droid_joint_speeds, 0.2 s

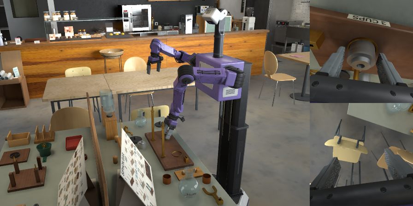R joints 143 97 62 127 29 150 -150, 360 -422 390, 7 -13 -99, 89 45 0, 94. L joints 102 -10 38 103 -106 -53 144, 406 -13 46, 39 -1 -92, 2 100 0, 68. Torso joints 822. Base. Camera 959 1554 917, -27 -89 -36, -95 30 -2

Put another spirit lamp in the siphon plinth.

[0.00, 0.01, 0.01, 0.01, -0.01, 0.01, -0.01, 0.00, 0.38, 0.11, 0.16, 0.30, 0.25, -0.03, -0.10, 0.28, 0.001, 0.000, 0.000, 0.00]
